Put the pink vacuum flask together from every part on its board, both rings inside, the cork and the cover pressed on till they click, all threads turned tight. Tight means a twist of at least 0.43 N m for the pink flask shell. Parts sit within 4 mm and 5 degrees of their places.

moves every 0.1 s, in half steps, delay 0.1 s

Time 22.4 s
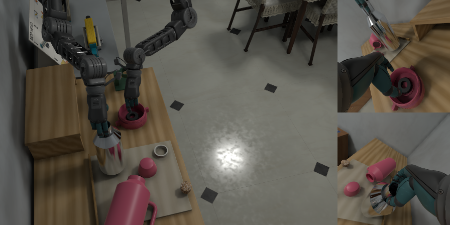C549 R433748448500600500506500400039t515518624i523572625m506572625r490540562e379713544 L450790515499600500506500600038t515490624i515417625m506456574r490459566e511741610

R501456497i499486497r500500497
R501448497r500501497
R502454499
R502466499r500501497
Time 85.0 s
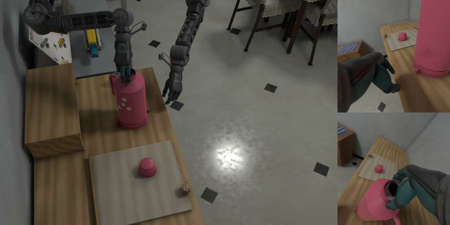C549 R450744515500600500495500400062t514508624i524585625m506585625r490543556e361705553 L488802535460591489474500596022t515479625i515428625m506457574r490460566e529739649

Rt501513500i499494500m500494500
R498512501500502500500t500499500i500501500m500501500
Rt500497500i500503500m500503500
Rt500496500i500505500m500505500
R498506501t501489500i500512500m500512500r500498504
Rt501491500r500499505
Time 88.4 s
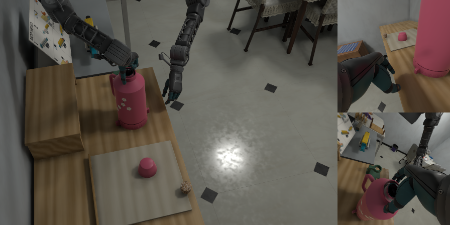C549 R450744515500600500524499597081t515499624i524595626m506595625r490540566e385688550 L488802535460591489474500596022t515479625i515428625m506457574r490460566e529739649

Rt500512500
Rt500511500i500490500m500488500
Rt500501500i500501500m500499500
Rt501516500i499494500m500493499r500500499
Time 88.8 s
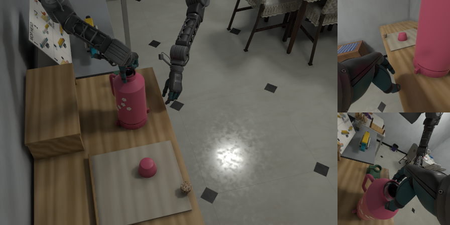C549 R450744515500600500524500597065t515506624i524587626m506586626r490540566e385688550 L488802536460591489474500596022t515479625i515428625m506457574r490460566e529739649

R499500498500498500500t502531496i498487499m500487497r500500497
Rt503539493i498482498m500482496
Ri499482498r500500497
R500504500t503538492i499480498m500480496r500500497
R500508500500502500500
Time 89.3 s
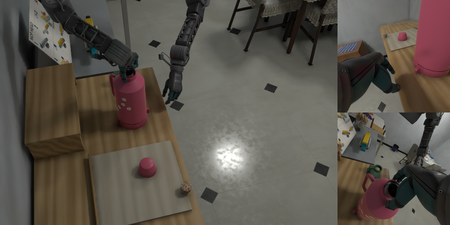C549 R450744515500600500524500597062t515509625i524586626m506585625r490540562e385687550 L488802535460591489474500596022t515479625i515428625m506457574r490460566e529739649

R500510500500516500500r500500497e481502495
R498510501500534500500r500501497
R498510501500560500500
R498510501500584500500
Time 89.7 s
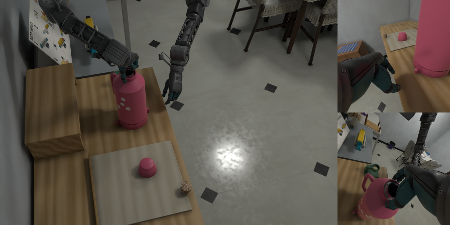C549 R450744515500600500540500592062t514509625i525585626m507585625r490541559e376689548 L488802535460591489474500596022t515479625i515428625m506457574r490460566e529739649

R498510501502598499500t504538492r500501498e386524501
R498512501502600499500
R498512501500598500500
R498512501500594500500r500501499
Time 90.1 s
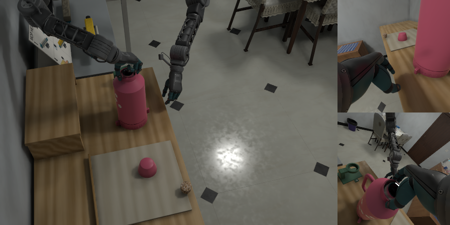C549 R450744514499600500590501544062t515509625i525585626m507585625r490542557e354692549 L488802535460591489474500596022t515479625i515428625m506457574r490460566e529739649

R498512501501590497500
R498512501501584497500
R499512503500582500500e468512512
R499514503500582500500e485546518
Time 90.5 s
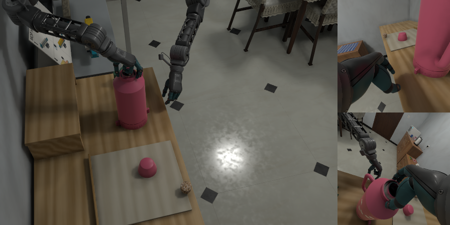C549 R450744514500600500598500482062t515508625i525585626m507585625r490543556e344692552 L488802535460591489474500596022t515479625i515428625m506457574r490460566e529739649

R499514503500586500500e499550517
R499514503500592500500e516542511
R499514503500596500500t506539492i497482498m499481496e535534504
R499514503500600500500e549530501
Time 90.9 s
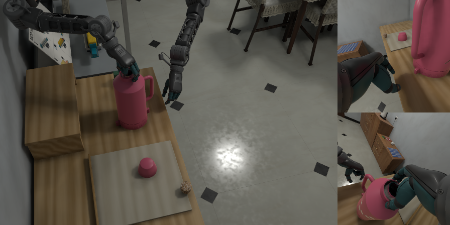C549 R450744515500600500574500433062t514508624i525584626m507584625r490543556e344699554 L488802535460591489474500596022t515479625i515428625m506457574r490460566e529739649

R501514502500600500500e566526498
R501512502498586501500
R501512502498566501500
R499512503498540501500
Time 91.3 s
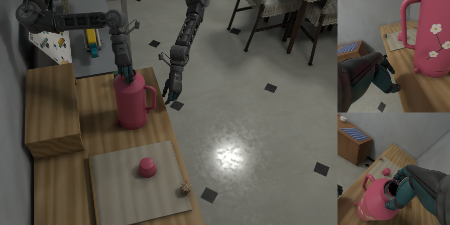C549 R450744515500600500509500400062t515507624i524584625m506584625r490543556e359704553 L488802535460591489474500596022t515479625i515428625m506457574r490460566e529739649

hold
R500512500500504500500
R500512500500502500500
hold
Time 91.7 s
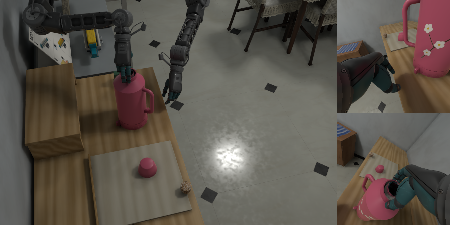C549 R450744515501600500497500400062t515507624i523584625m506584625r490543556e361705553 L488802535460591489474500596022t515479625i515428625m506457574r490460566e529739649

Rt505536493i499484498m500484496
Rt502517499i499493500m500492499
Rt500499500i500501500m500501500
Rt500498500i500503500m500503500
Rt500496500i500505500m500505500
Rt501491500i500511500m500511500r500499503
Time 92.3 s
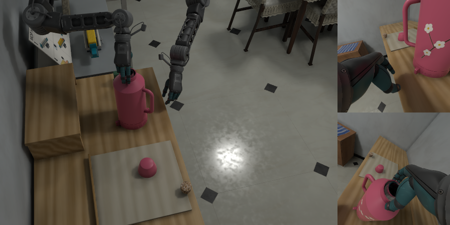C549 R450746515500600500496500400067t514504624i524586625m506586625r490543556e361706554 L488802535460591489474500596022t515479625i515428625m506457574r490460566e529739649

Rt501493500i500509500m500509500r500499505
Rt501496500i500505500m500506500r500499505
Rt500501500m500501500r500499506
R501496502i500499500r500499505
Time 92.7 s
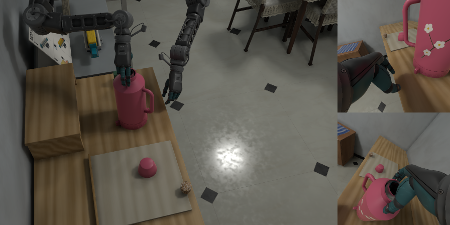C549 R450746515500600500496500400083t515497624i524596625m506595625r490542561e361706554 L488802535460591489474500596022t515479625i515428625m506457574r490460566e529739649

R501492502r500499504
R500492500500484500500
R500496500500462500500
R499500498500434500500r500500501
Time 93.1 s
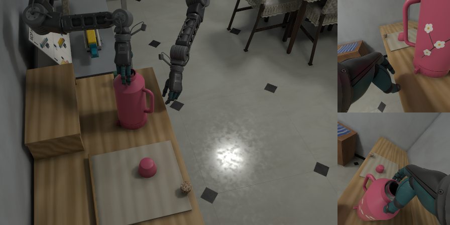C549 R450745515500600500505500400081t515498624i524595626m506595625r490540565e358705553 L488802535460591489474500596022t515479625i515428625m506457574r490460566e529739649

R499502498500408500500e428476501
R499500498500400500500
R499498498500402500500e448464499
R500498500502406499500
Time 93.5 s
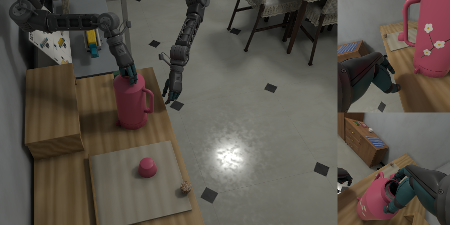C549 R450745515499600500565500424081t515498624i524595626m506595625r490540566e345699554 L488802535460591489474500596022t515479625i515428625m506457574r490460566e529739649

R499496498501412497500
R501498497501416497500
R501498497502416499500
R502500499502416499500
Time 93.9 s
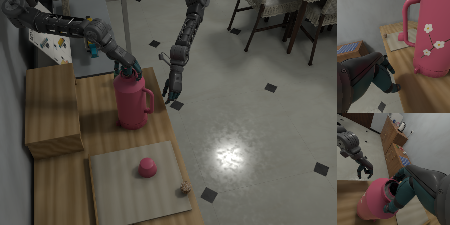C549 R450745515500600500598500479081t515498624i524595626m506595625r490540566e345696552 L488802536460591489474500596022t515479625i515428625m506457574r490460566e529739649

R503498501500414500500
R501500502500406500500e571494486
R503498501500400500500
R502498499500394500500
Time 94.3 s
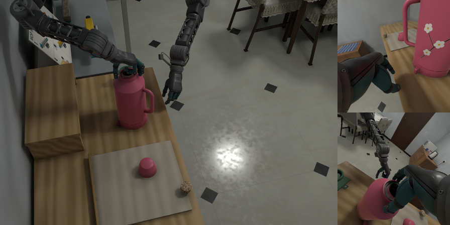C549 R450745515500600500589500545081t515498624i524595626m506595625r490540566e359695550 L488802536460591489474500596022t515479625i515428625m506457574r490460566e529739649

R501500502500396500500e614470492
R501500502498416501500
R499498498498442501500
R497500499499470503500
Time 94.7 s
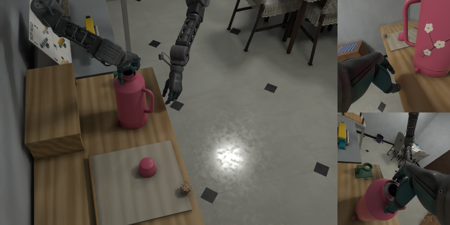C549 R451744515501600501542499591081t515498624i524595626m506595625r490540566e380690549 L488802535460591489474500596022t515479625i515428625m506457574r490460566e529739649

R498502501499490503500
R500500500
Rt500508500i500493500m500493500
Rt500513500i500489500m500488500
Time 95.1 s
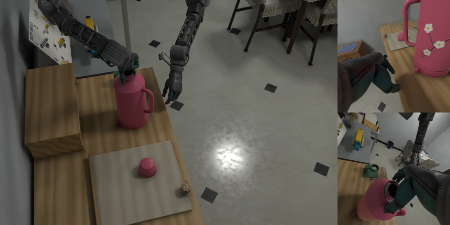C549 R450744515500600501534499594081t515498624i524595626m506595625r490540566e381689549 L488802536460591489474500596022t515479625i515428625m506457574r490460566e529739649

Rt500512500i500489500m500488500
Rt500512500i500489500m500488500
Rt501508500i500498500m500498500r500500499
Rt501523498i499491499m500492498r500500497
Rt503538494i498485499m500486497
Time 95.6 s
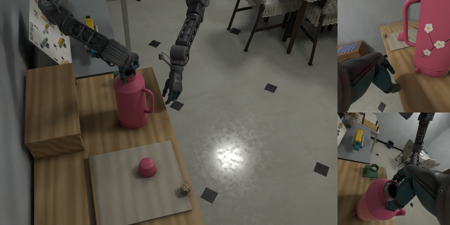C549 R450744515500600501534499594064t515506624i524585626m506585626r490540566e382689549 L488802535460591489474500596022t515479625i515428625m506457574r490460566e529739649

Rt503539492i498482498m500484496r500500497
R500502500t503540492i499480498m500481496r500500497
R500506500i499479498
R501510502500504500500r500500497
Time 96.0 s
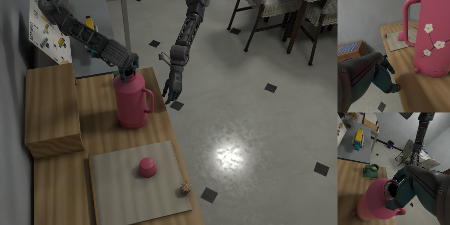C549 R450744515500600500534499594061t515509624i524586625m506585625r490540562e382689549 L488802535460591489474500596022t515479625i515428625m506457574r490460566e529739649

R499510503500522500500r500501497e469502495
R498510501500546500500e440512494
R498512501500574500500t504539491r500501497e412524497
R498512501500594500500
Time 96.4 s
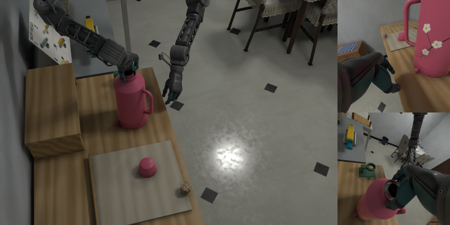C549 R450745515500600500555500584061t514509625i525585625m507585625r490541558e370691548 L488802535460591489474500596022t515479625i515428625m506457574r490460566e529739649

R498512501500602500500
R498512501502600499500t505539492r500501499
R498512501501594497500e417502513
R498512501499590498500
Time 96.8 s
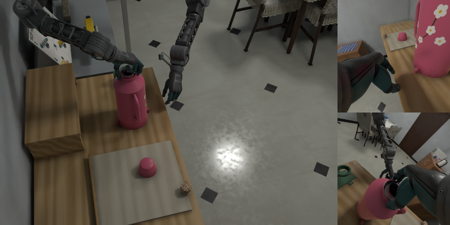C549 R450745514500600500597500526061t514508624i525585625m507585625r490542556e350693550 L488802535460591489474500596022t515479625i515428625m506457574r490460566e529739649

R498512501500576500500
R498512501502562499500t505540491
R498512501502540499500
R499512503
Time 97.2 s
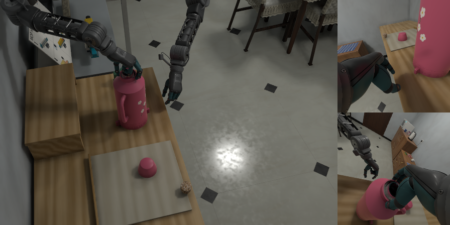C549 R450744515500600500597500475061t515508624i525585625m507584625r490543556e343692552 L488802535460591489474500596022t515479625i515428625m506457574r490460566e529739649

R501512502500504500500
hold
hold
L490504495500498500500
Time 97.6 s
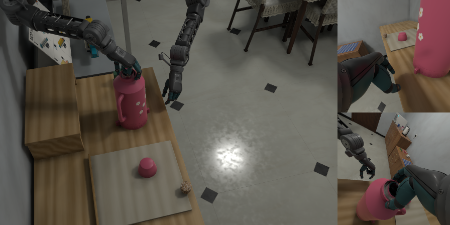C549 R450744514500600500596500472061t515508624i525585625m507584625r490543556e343692552 L488802535460591489474500596022t515479625i515428625m506457574r490460566e529739649

L474508488
L460514480500498500500
L452518475500496500500
L451518476500496500500
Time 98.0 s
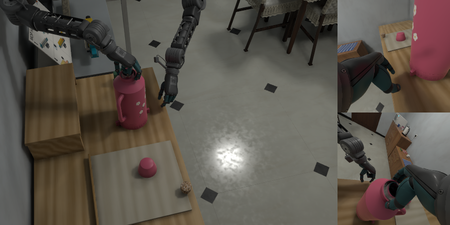C549 R450744514500600500596500472061t515508624i525584626m506584625r490543556e343692552 L480805531460591488472500596022t515479625i515428625m506457574r490460566e521743645

Rt506540491i497481497 L454516478
L464514482499498498500
L469510484
L473510486e481502481
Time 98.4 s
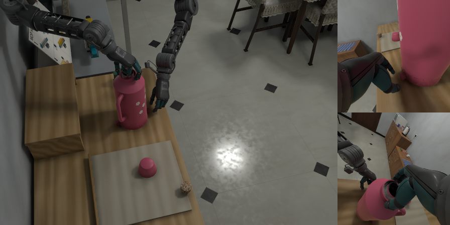C549 R450745514500600500596500472061t516508624i524585625m506584625r490543556e343692552 L472808527460591487470500595022t515479625i515428625m506457574r490460566e513745641

L478510487
L486506492
L492502498
hold
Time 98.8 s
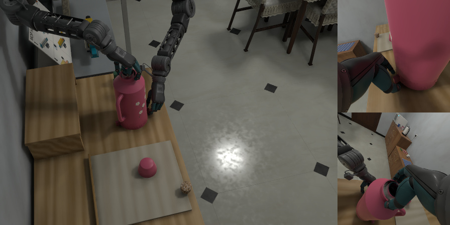C549 R450745514500600500596500472061t517508624i524585625m506583625r490543556e343692552 L468809525460591487470500595022t515479625i515428625m506457574r490460566e511746638

Lt500496500i500502500
Lt500493500i500505500
Rt503540491
Lt500494500i500505500
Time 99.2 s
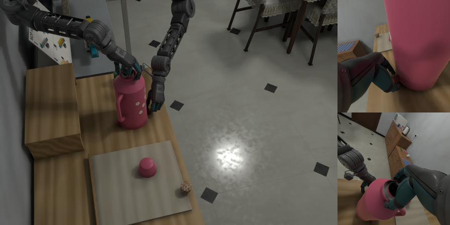C549 R450745514500600500596500472061t517508624i524585625m506583625r490543556e343692552 L468809525460591487470501595014t515473625i515432625m506457574r490460566e511746638

Lt500495500i500505500
Lt500495500i500505500
Lt500495500i500505500
Lt500495500i500505500
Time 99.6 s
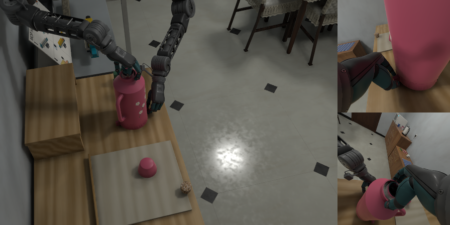C549 R450745514500600500596500472061t517508624i524585625m506583625r490543556e343692552 L468809525460591487470500595006t515468625i515437626m506457574r490460566e511746638

Lt500495500i501505500
Rt502540491i498481498 Lt500500499i501505500
Li501505500
Lt501486496i502511496m500500499r500500499
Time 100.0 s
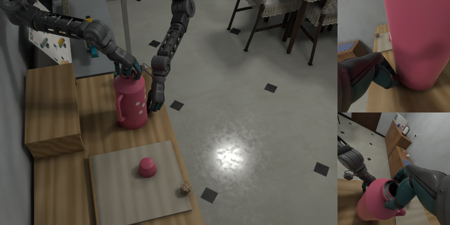C549 R450745514500600500596500472061t516508624i523585625m506583625r490543556e343692552 L468809525460591487470501595003t515467625i516441626m506457574r490460566e511746638

Lt503468487i505526487m500500497r500500497
Lt504464484i506529484
Lt502474490i504522490m500500497r500500497
Lt502477491i504520491m500500497r500500497
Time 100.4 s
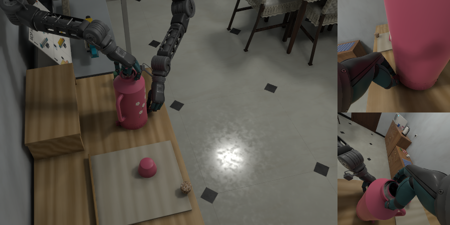C549 R450745514500600500596500472061t516508624i523585625m506584625r490543556e343692552 L468809525460591487470500595000t516464624i516443625m507456571r490459564e511746638

Lt503472488i505525488m500500497
Lt503471487i505526487m500500497r500500497
Rt501540491 Lm500500497r500500497
Lt503468485i506529485m500500497
Lt504464481i507533481m500500497r500499497
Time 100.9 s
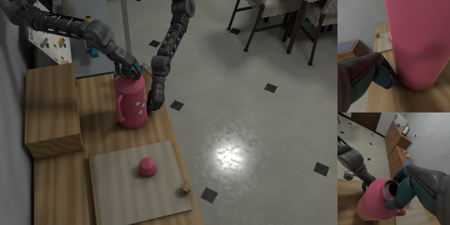C549 R450745514500600500596500472061t516508624i523585625m506584625r490543556e343692552 L468809525460591487470500595000t516464624i516443625m507456567r490459559e511746638

R498512501500502500500 Lt505458476i508538475m500500497
R498512501500510500500 Lt505456474i509540473m500500497r500499498
R498512501500518500500 Lm500499498r500499499
R497512502500528500500 Lr500499499
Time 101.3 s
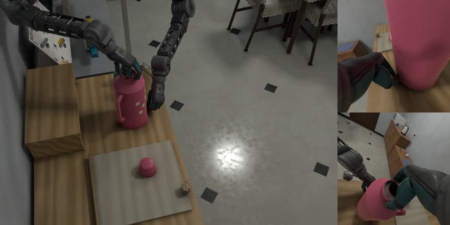C549 R450745515500600500595500469061t514508624i523584625m506584625r490543556e343692552 L468809525460591487470500595000t516463624i516443625m507456564r490458557e511746638

R497512502500534500500 Li510541472m500499499r500499499
R497514502500538500500
R497514502500540500500
R497514502501540502500
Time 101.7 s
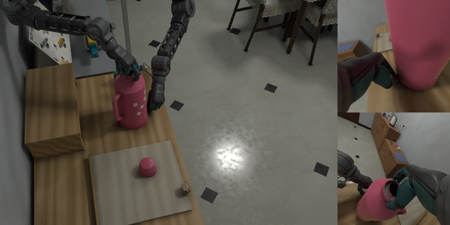C549 R450745515501600500586499448061t513508624i524585625m506584625r490543556e343692552 L468809525460591487470501595000t516462624i516442625m507455563r490457556e510746638

R497514502501538502500t506540492
R497514502500538500500e512508500
R497514502500540500500 Lt505460476
R497514502501540502500t510539492 Lt504467482i508537479m500500499r500499499
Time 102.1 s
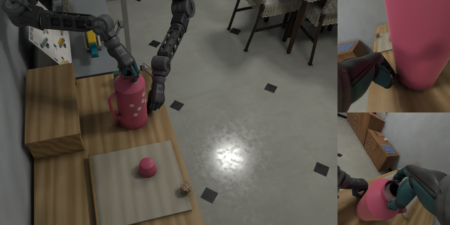C549 R451745515501600500566499424061t510509624i524584625m507585625r490543556e345694552 L468809524460591487470501595000t515461624i516441625m507455563r490457556e510745638

R495514503501540502500 Lt503474488i507532484
R495514503500542500500t513539492i497481498 Lt503470485i507535481
R495516503500540500500 Lt504466482i508538478
R495516503501532502500t516539492m498480496 Lt505462478i509542473m500500501r500500501
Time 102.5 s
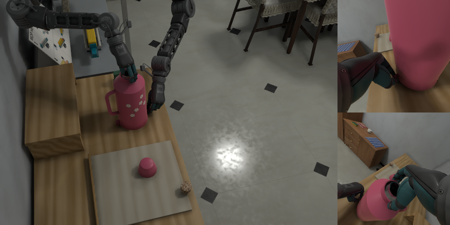C549 R451745515501600499543499410061t508509623i525584625m508585625r490543556e350697552 L469809524460591487470501595000t515461624i516441625m507455562r490456555e510745638

R495514503501524502500 Lt506460476i510544471
R495514503501516502500t519540492i496481498 Li510544470
Lt506462477
Rt519540491
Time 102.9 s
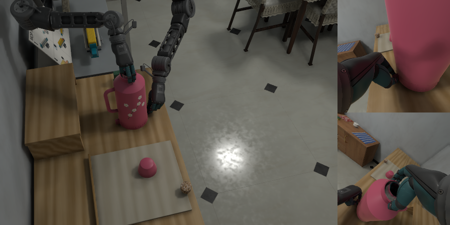C549 R451745515501600499532499405061t508509624i525584625m507585625r490543556e352697551 L469809524461591487470501595000t514459623i516439626m507455563r490456556e510745638

Lt507465479i511547469
Rt513527497i497487499m498487498 Lt505476488i507534483
Rt502507500i499497500m500497500 Lt501494498i501509498
Rt499499500i500502500m500502500 Lt500502500i500499500
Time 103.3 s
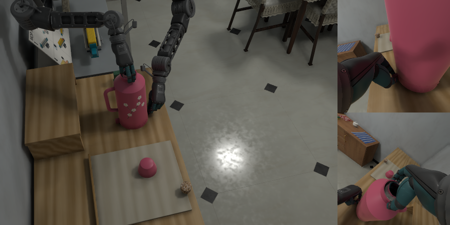C549 R451745515500600500532499405062t510508624i525584625m507585625r490543556e352697551 L469809524461591487470501595000t513459623i515438625m507455563r490456556e510745638

R496514500t499497500i500504500m501504500 Lt500503500i500496500
Rt500493500i500507500m500507500r500500501 Lt501509500i500494499m500500501r500501501
Rt503488500i499514500m500513500r500499505 Lt501519501i500488499m500502504r500502504
Rt504492500i499510500m499508500 Lt501516501i500488499m500501506r500501505
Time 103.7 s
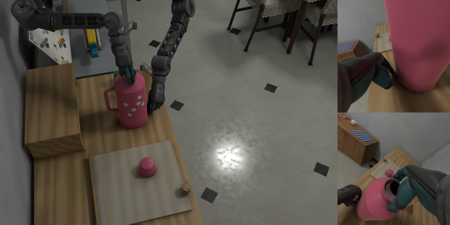C549 R450746515500600500530500405073t509502624i525590625m507590625r490543557e352698552 L468809525460591487470501595006t514464623i515432625m507455563r490457556e510745638

Rt504497500i499504500m499503500r500499505 Lt501511501i500494500m500500506r500501505
Rt503502501i499498500r500499505 Li500502500m499500506r500501505
Rr500499505 Li500505500m499500505r500501504
Li500504500m500501504r500501504
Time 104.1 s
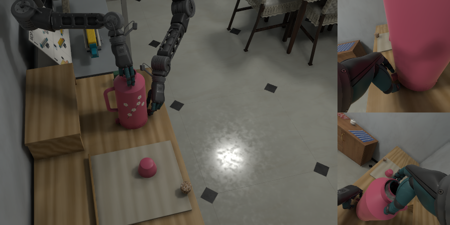C549 R450746515500600500530500405084t514497624i524596625m506595625r490541564e352698552 L468809525460591487470500595023t515478624i515425625m506456571r490459563e511745638

Rt501501500 Lm500500502
hold
Lm500500501
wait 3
L501502502
hold
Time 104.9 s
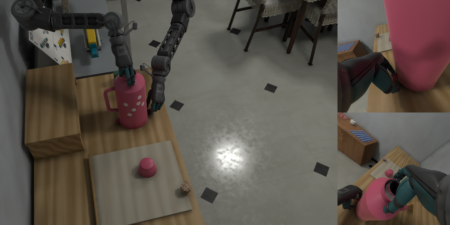C549 R450746515500600500530500405082t515498624i524596625m506595625r490541566e352698552 L468809525460591487470500595022t515479624i515427625m506457574r490459566e511745638

hold
hold
R500482500 L517494506
R500460500e499478491 L537486515
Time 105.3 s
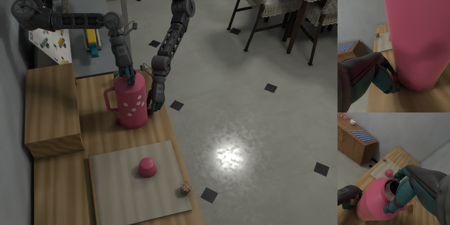C549 R450745515500600500530500405082t515498624i524596625m506595625r490541566e352698551 L469809525460591487470500595022t515479624i515428625m506457574r490459566e512745639

R504438495500502500500e500468488 L560480522
R506426487 L574476526
R520426463500506500500 L586470523
R529436436500510500500 L592466517
